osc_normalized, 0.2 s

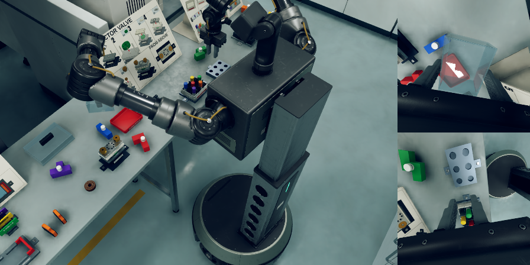R 431 -174 147, 0 0 -100, -99 -13 0, 27. L 577 341 148, 1 1 -100, 79 -61 0, 81. Base. Camera -418 762 1251, 42 -42 -80, -71 -71 0

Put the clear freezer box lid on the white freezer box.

[0.081, -0.253, 0.044, 0.000, 0.000, 0.000, 0.50, -0.207, -0.199, 0.001, -0.006, 0.000, 0.127, -0.23, 0.000, 0.000, 0.000]
